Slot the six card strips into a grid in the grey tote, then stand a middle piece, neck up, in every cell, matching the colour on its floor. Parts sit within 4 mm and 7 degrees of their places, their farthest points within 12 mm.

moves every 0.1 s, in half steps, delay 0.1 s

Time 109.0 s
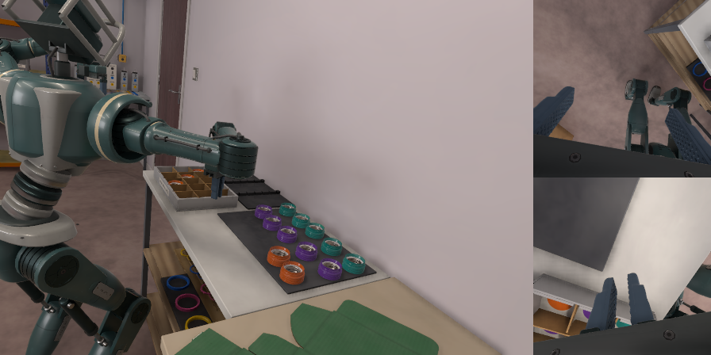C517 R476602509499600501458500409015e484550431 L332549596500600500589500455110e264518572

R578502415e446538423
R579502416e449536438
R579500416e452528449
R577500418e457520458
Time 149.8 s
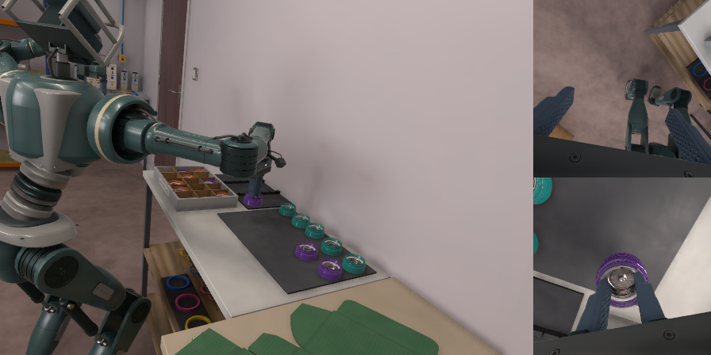C517 R497598519500600500457500410029e490547444 L332549596500600500589500455110e264519572

R408500568e519494567 Le500500500
R408500568
R410498570
R408500568
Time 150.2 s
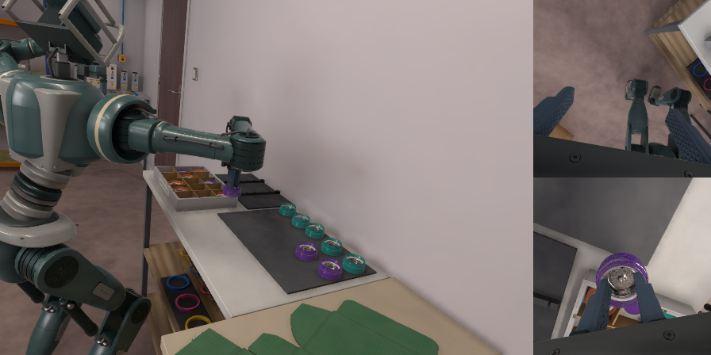C517 R478598534500600500457500410029e494546460 L332549596500600500589500455110e264519572

R408500568
R408500568
R408500568e489492603
R410500570
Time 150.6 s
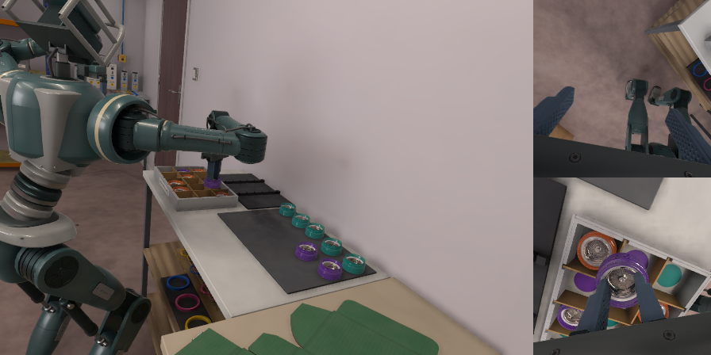C517 R459598548500600500457500410029e493546481 L332549596500600500589500455110e264519572

R411498568
R408500568
R408500568
R408500568
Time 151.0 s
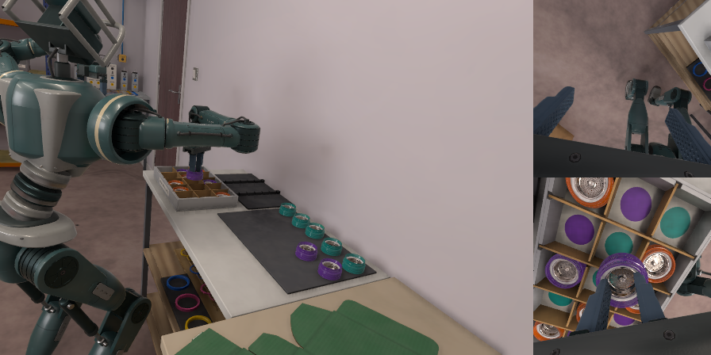C517 R440598562500600500457500410029e486545503 L332549596500600500589500455110e265519572

R411500566
R415500563
R428504552
R445510540
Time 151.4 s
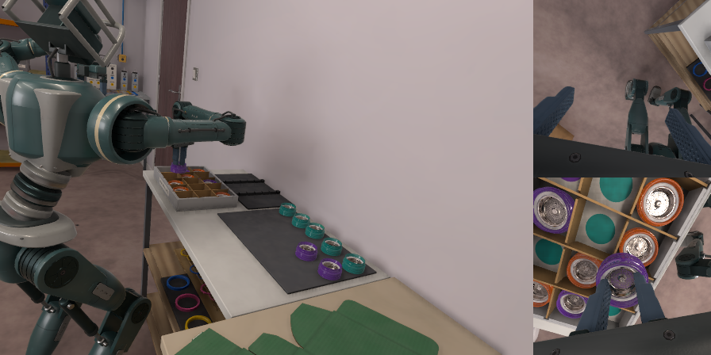C517 R422598575500600499457499410029e475546521 L332549596500600500589500455110e264519572

R466518525
R483520514
R494514505
hold
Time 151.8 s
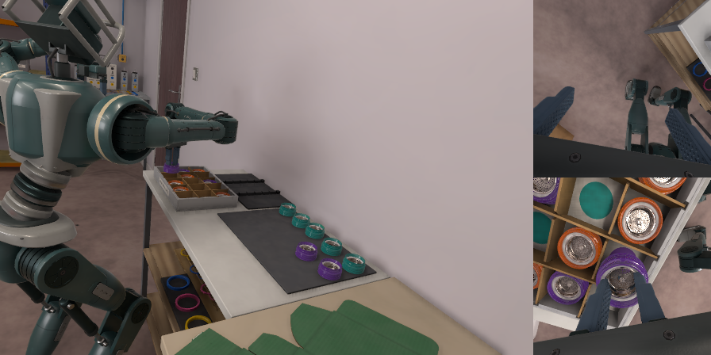C517 R417602579500600500457500410029e471547525 L332549596500600500589500455110e264519572

hold
R500500500
R500502500
R500512500
R500522497
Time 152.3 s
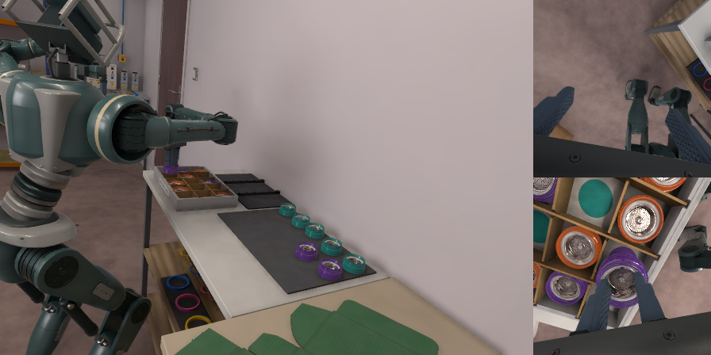C517 R417603579500600500457500410029e471548525 L332549596500600500589500455110e264519572

R500528497
R502530499
R500538500e497510503
R500544500
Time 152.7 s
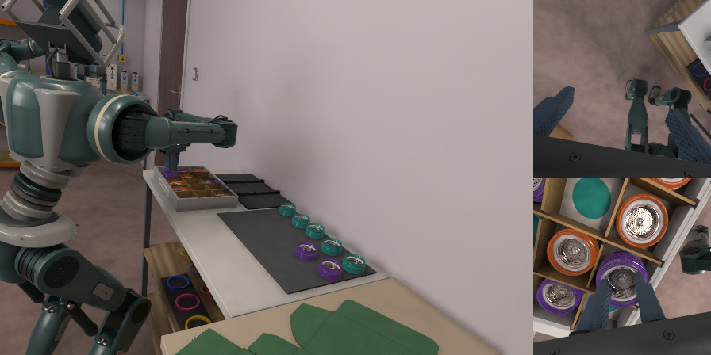C517 R417609578500600500457500410029e471551525 L332549596500600500590500455110e264519572

R500538500
R500530500
R500518500
hold
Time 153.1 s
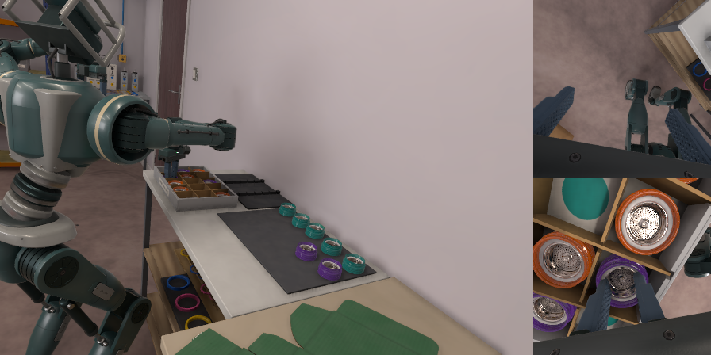C517 R417615578499600500457500410028e470553525 L332549596500600500589500455110e264519572

hold
R500508500500500500494
hold
hold
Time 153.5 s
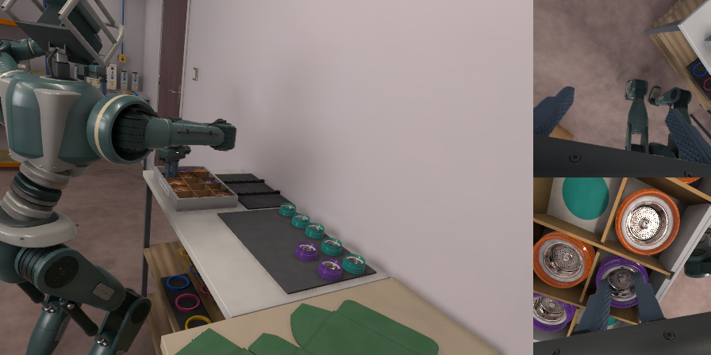C517 R417615578499600500457500410023e470553525 L332549596500600500589500455110e264519572

hold
R500506500
R500492500
R502476499500500500493
R503454497
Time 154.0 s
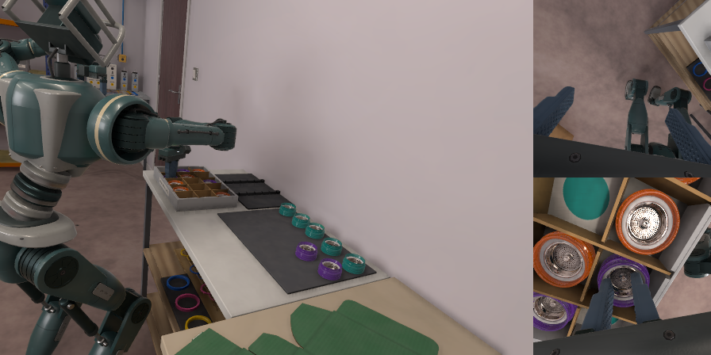C517 R417613578500600500457500409017e471552525 L332549596500600500590500455110e264519572

R510444490
R537450469
R568464444
R585480430
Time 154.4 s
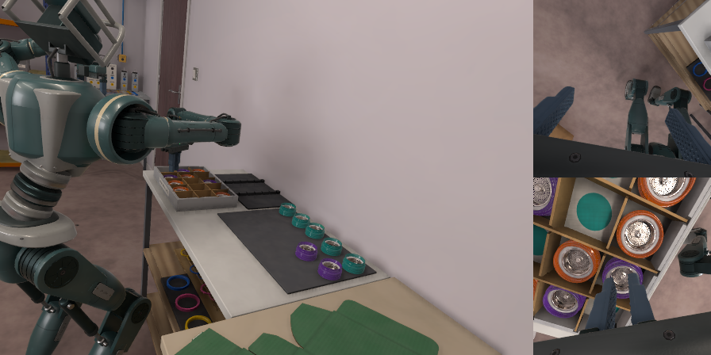C517 R425603572500600500457500409016e477547517 L332549596500600500590500455110e264519572

R587492426
R587498426
R587500426
R587502426
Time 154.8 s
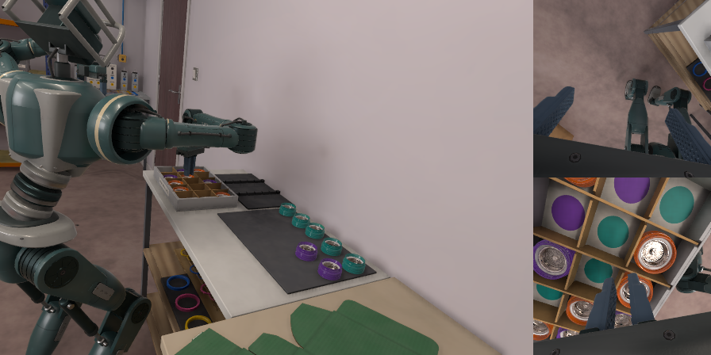C517 R443602557499600501457500410016e489547496 L332549596500600500589500455110e264519572

R587502426
R587500426
R587500426e513496390
R587500426e504496392
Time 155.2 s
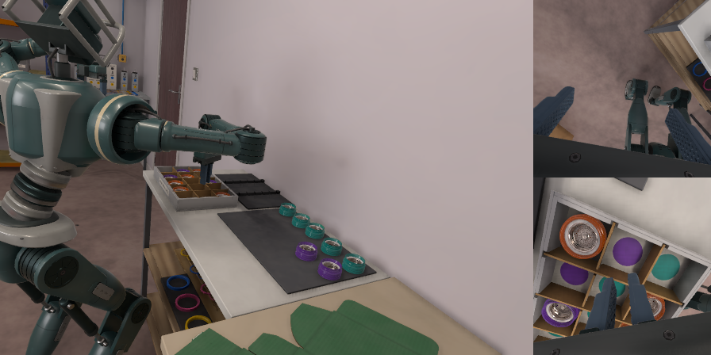C517 R461602541499600501458500409016e494547473 L332549596500600500589500455110e264519572

R588500427e496498394
R587502426e490500400
R587502426
R588500424
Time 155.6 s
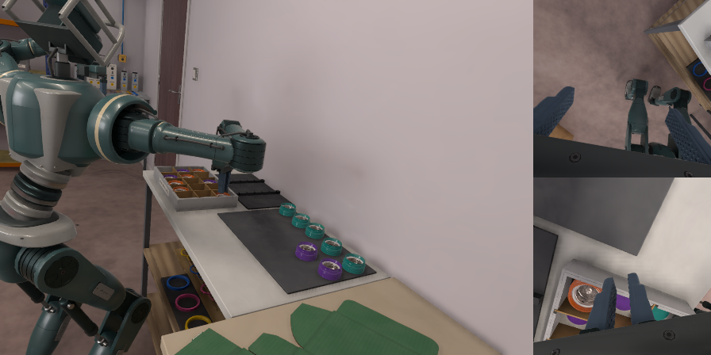C517 R479602526499600501458500409016e492547451 L332549596500600500589500455110e264519572

R587500426
R587500426
R587502426
R587502426
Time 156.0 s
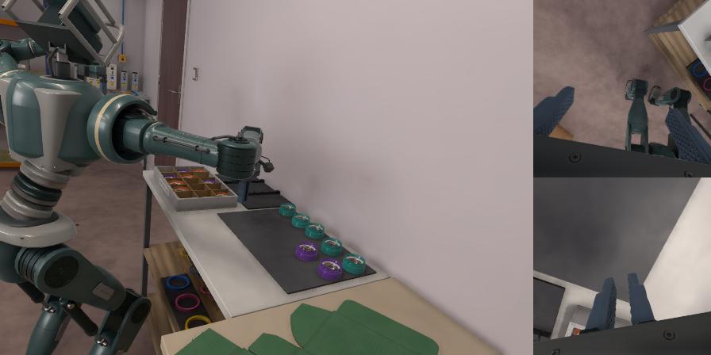C517 R498602510499600501457500410016e486547435 L332549596500600500589500455110e264519572

R588500427
R588500427e481502464
R585500427499498498500e484504472
R585500427e488504479
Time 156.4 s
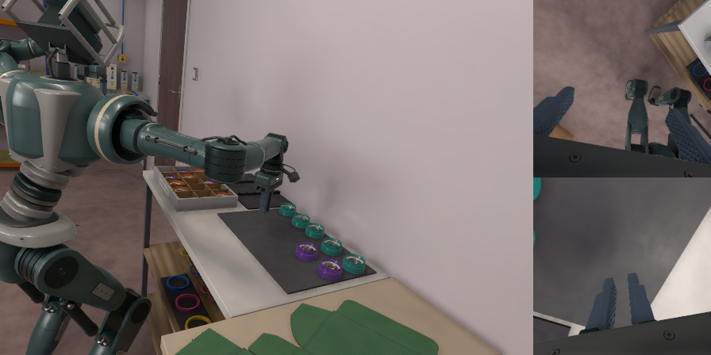C517 R516602495499600501458500409016e482547427 L332549596500600500590500455110e265519572

R587500426e494500487
R587502426e498500494
R583502428e503500500
R570504440e505500506
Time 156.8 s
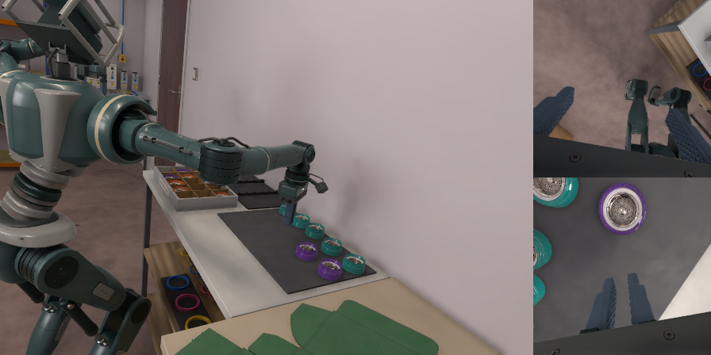C517 R534603479500600501458500409016e481547425 L332549596500600500589500455110e264519572

R555508454e508500509
R537516469e506500508
R522520482e505500506
R509514492e503500503
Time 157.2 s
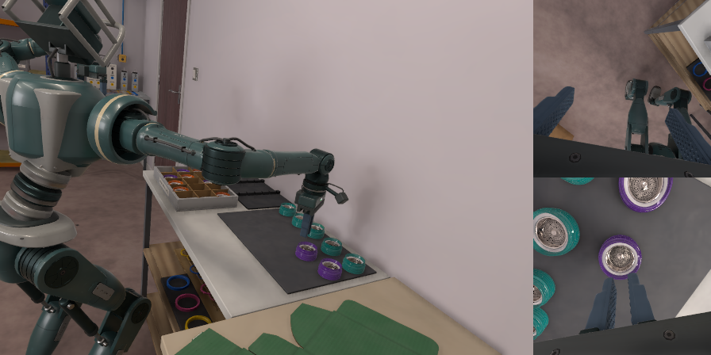C517 R543605472500600500458500409016e482547427 L332549596500600500589500455110e264519572

Re501500502
hold
hold
R506514498
R512530495
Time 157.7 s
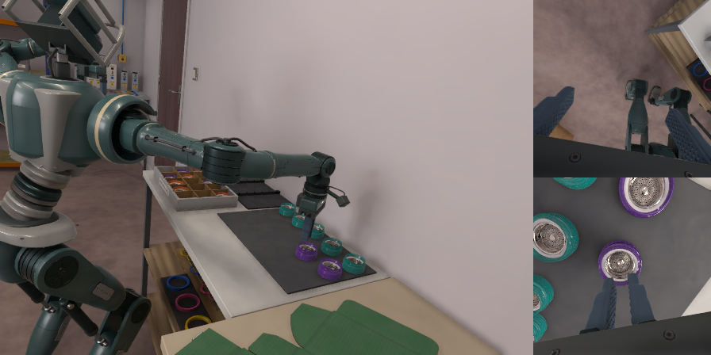C517 R543606472500600500458500409016e482547427 L332549596500600500590500455110e264519572

R512534498
R507530499
R504526499
R502522499500500500518
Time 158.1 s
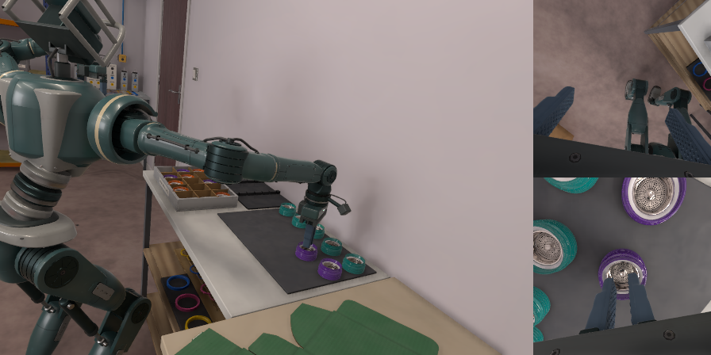C517 R545613471500600500458500409016e483547429 L332549596500600500589500455110e264519572

R500514500
R500508500
hold
hold
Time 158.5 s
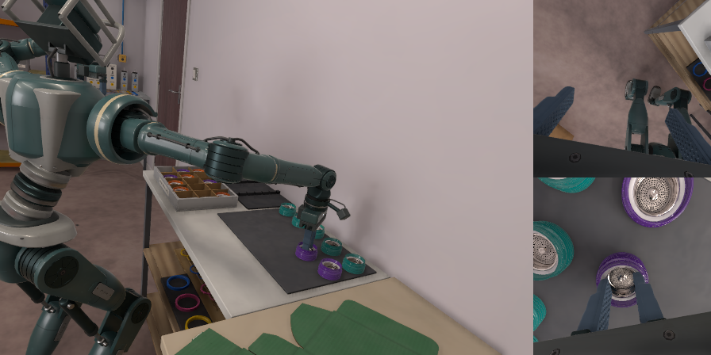C517 R545615471500600501458501409027e483547429 L331549596500600500589500455110e264519572

hold
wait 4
R500480500
R497450503
R489422515
